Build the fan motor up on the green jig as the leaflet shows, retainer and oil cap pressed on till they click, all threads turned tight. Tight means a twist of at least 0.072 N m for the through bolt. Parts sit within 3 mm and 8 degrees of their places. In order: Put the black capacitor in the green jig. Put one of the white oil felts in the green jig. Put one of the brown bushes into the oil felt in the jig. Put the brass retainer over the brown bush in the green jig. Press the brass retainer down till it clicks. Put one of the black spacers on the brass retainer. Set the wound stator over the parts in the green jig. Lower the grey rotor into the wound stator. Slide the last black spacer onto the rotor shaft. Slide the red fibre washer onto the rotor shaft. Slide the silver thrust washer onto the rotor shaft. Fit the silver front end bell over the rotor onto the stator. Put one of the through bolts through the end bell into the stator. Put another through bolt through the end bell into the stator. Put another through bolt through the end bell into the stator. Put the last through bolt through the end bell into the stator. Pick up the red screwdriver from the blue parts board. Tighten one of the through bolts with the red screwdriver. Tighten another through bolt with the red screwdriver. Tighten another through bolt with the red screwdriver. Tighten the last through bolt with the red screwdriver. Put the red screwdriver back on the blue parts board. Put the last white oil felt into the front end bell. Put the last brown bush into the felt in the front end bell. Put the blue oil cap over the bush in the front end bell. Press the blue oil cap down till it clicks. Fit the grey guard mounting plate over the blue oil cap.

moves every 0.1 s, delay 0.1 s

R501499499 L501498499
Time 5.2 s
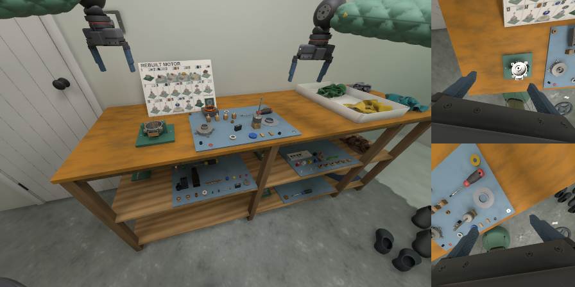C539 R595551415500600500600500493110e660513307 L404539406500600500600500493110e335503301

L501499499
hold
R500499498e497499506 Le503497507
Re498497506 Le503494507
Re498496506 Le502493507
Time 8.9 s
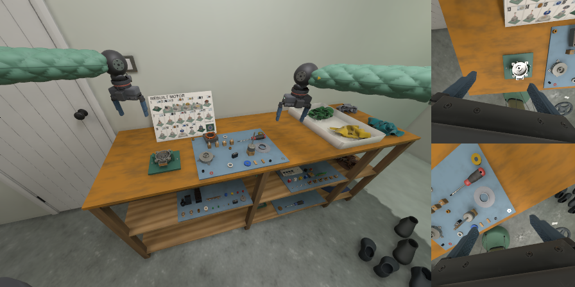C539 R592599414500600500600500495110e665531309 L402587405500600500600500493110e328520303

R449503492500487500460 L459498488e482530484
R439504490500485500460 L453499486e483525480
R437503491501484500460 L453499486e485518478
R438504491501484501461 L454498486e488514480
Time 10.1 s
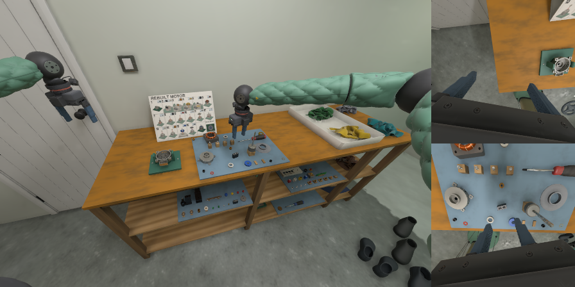C539 R530620406500600500587500549048e636535339 L351587391501600500600499493110e311545272

R501549499e490528511
R501538499e491523509
R500524499e492515507 L500499498
R500511498
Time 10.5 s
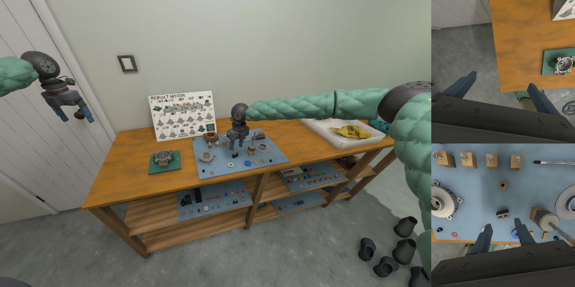C539 R529639405500600500587500549048e633545342 L349587391500600500600500493110e310547270

hold
hold
hold
hold
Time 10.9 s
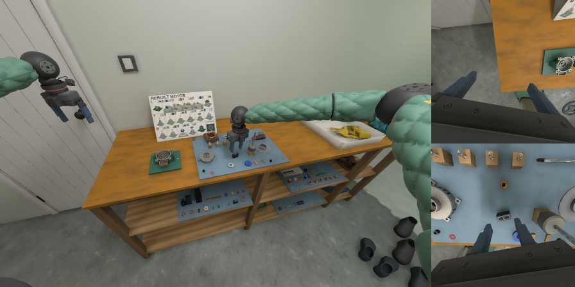C539 R529641405500600500587500549048e633546342 L349587390500600500600500493110e310547270

hold
L502497499
R502497498 L502496498
hold
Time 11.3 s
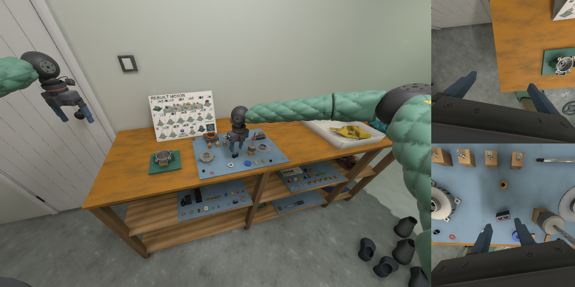C539 R529641405500600500587500549048e632546342 L349587391500600500600500493110e310547270

hold
hold
R501505500500499501500
R500512500
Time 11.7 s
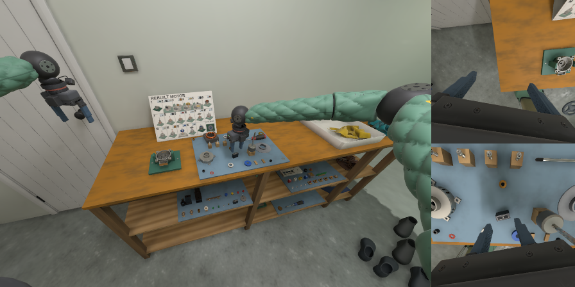C539 R529641405500600500587500550048e633546342 L349586390500600500600500493110e310547270

R501519500
R501521499
R501519499
R500513499
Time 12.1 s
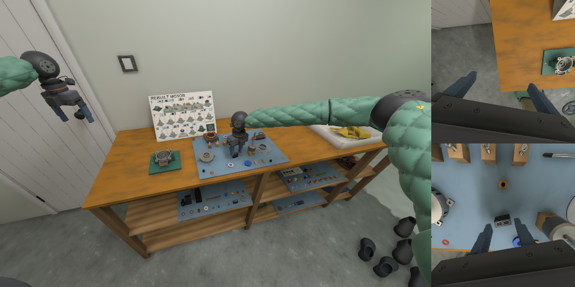C539 R529649405500600500586501550048e632551343 L349587390500600500600500493110e310547270

hold
R501501498
hold
hold
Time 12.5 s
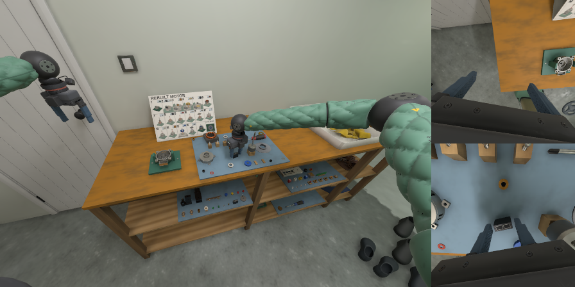C539 R529652405500600500586500550048e632553343 L349587390500600500600500493110e310547270

R501499500500499500479
hold
hold
hold
